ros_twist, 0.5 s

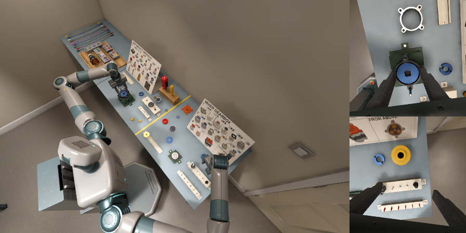R 602 -239 153, 0 0 -100, 0 -100 0, 128. L 294 629 104, 0 0 -100, 97 26 0, 62. Base. Camera 345 -317 1173, 20 45 -87, 91 -42 -1

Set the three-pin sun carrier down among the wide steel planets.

right_twist: {linear: {x: 0.000, y: 0.000, z: 0.000}, angular: {x: 0.00, y: 0.00, z: 0.00}}
right_gripper: {position: 0.128}
left_twist: {linear: {x: 0.001, y: 0.000, z: 0.063}, angular: {x: 0.00, y: 0.00, z: 0.00}}
left_gripper: {position: 0.062}
cmd_vel: {linear: {x: 0.000, y: 0.000}, angular: {z: 0.000}}
